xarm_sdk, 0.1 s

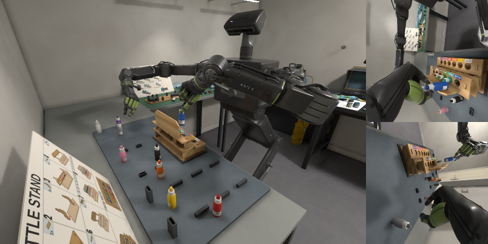R 590 -276 941, 54 19 -82, -32 95 1, 13, tips 15 27 124, 15 67 126, 6 44 74, -10 40 66, -22 39 59. L 471 55 1036, 48 -33 -82, 56 83 0, 6, tips 15 -31 124, 16 -60 126, 7 -45 62, -10 -43 56, -22 -42 51. Base. Camera 850 588 1283, -53 -74 -42, -81 59 -1
right.set_servo_cartesian([589.8, -276.3, 941.3, 179.5, 35.0, -161.9])
right.set_gripper_position(115)
right.move_thumb(15.4, 27.1, 124.4)
right.move_index(15.0, 66.6, 125.6)
right.move_middle(6.4, 43.7, 73.9)
right.move_ring(-10.1, 40.4, 65.9)
right.move_little(-21.7, 39.0, 59.3)
left.set_servo_cartesian([471.0, 55.0, 1036.5, 180.0, 35.4, 145.7])
left.set_gripper_position(55)
left.move_thumb(15.0, -31.4, 124.1)
left.move_index(16.0, -60.1, 125.6)
left.move_middle(6.5, -45.1, 62.2)
left.move_ring(-10.4, -42.6, 55.7)
left.move_little(-22.1, -42.1, 51.1)
base.move(0.0, 0.0, 0.0)

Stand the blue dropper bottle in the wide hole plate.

right.set_servo_cartesian([622.5, -299.8, 926.5, 180.0, 35.2, -164.1])
right.set_gripper_position(114)
right.move_thumb(15.5, 26.6, 124.4)
right.move_index(14.8, 66.2, 125.6)
right.move_middle(6.4, 43.9, 74.0)
right.move_ring(-10.2, 40.5, 65.9)
right.move_little(-21.4, 39.0, 59.3)
left.set_servo_cartesian([469.9, 55.7, 1002.9, 180.0, 35.3, 145.7])
left.set_gripper_position(0)
left.move_thumb(16.5, -42.0, 121.4)
left.move_index(17.5, -49.6, 122.4)
left.move_ring(-10.1, -42.4, 55.7)
left.move_little(-21.7, -42.1, 51.2)
